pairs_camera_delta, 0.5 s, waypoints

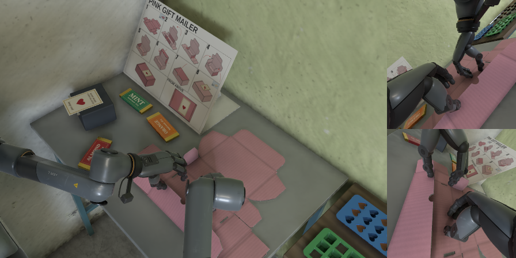R 44 205 1155, 2 66 75, -22 -73 65, 25, tips 16 26 123, 25 66 123, 6 68 124, -15 70 121. L -59 144 1149, 29 52 81, -86 52 -2, 41, tips 17 -18 124, 26 -76 125, 6 -76 124, -15 -76 121. Base. Camera 1024, 0 -66 -75

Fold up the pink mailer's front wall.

R: position x=+1 y=+20 z=+15 rotation rx=-1.4 ry=-0.2 rz=+0.3 grip=-1 thumb thumb_x=+1 thumb_y=+2 thumb_z=+0 index index_x=+0 index_y=+2 index_z=+1 middle middle_x=+0 middle_y=+1 middle_z=+1 ring ring_x=+0 ring_y=+0 ring_z=+0 | L: position x=+5 y=+4 z=+12 rotation rx=-0.7 ry=-1.0 rz=+3.1 grip=-12 thumb thumb_x=-1 thumb_y=-7 thumb_z=-1 index index_x=+0 index_y=+0 index_z=+0 middle middle_x=+0 middle_y=+0 middle_z=+0 ring ring_x=+0 ring_y=+0 ring_z=+0 | base forward=+0 left=+0 turn_left=+0.0
